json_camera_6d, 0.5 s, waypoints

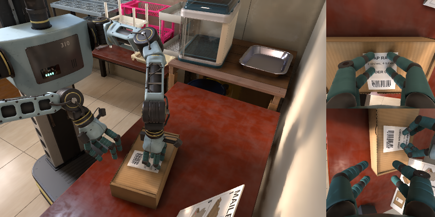R -179 147 778, 42 79 45, 87 -19 -46, 47, tips 18 -32 131, 19 32 131, -19 31 131, -19 -32 131. L -28 185 832, -1 79 61, -31 57 -76, 23, tips 19 20 131, 19 -20 132, -19 -20 131, -19 20 131. Base. Camera 1352, 2 -79 -61
{"right": {"position": [-0.179, 0.147, 0.778], "rotation": [0.276, -0.585, 0.762, 0.865, -0.194, -0.463], "gripper": 0.047, "thumb": [0.018, -0.032, 0.131], "index": [0.019, 0.032, 0.131], "middle": [-0.019, 0.031, 0.131], "ring": [-0.019, -0.032, 0.131]}, "left": {"position": [-0.028, 0.185, 0.832], "rotation": [0.949, 0.196, -0.245, -0.314, 0.575, -0.756], "gripper": 0.023, "thumb": [0.019, 0.020, 0.131], "index": [0.019, -0.020, 0.132], "middle": [-0.019, -0.020, 0.131], "ring": [-0.019, 0.020, 0.131]}, "base": [0.000, 0.000, 0.000]}

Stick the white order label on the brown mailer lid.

{"right": {"position": [-0.227, 0.184, 0.659], "rotation": [0.303, -0.576, 0.759, 0.867, -0.165, -0.471], "gripper": 0.050, "thumb": [0.018, -0.032, 0.131], "index": [0.019, 0.033, 0.131], "middle": [-0.019, 0.032, 0.131], "ring": [-0.019, -0.033, 0.131]}, "left": {"position": [-0.079, 0.183, 0.849], "rotation": [0.885, 0.299, -0.358, -0.465, 0.532, -0.708], "gripper": 0.025, "thumb": [0.018, 0.022, 0.132], "index": [0.019, -0.019, 0.132], "middle": [-0.019, -0.020, 0.131], "ring": [-0.019, 0.021, 0.131]}, "base": [0.000, 0.000, 0.000]}
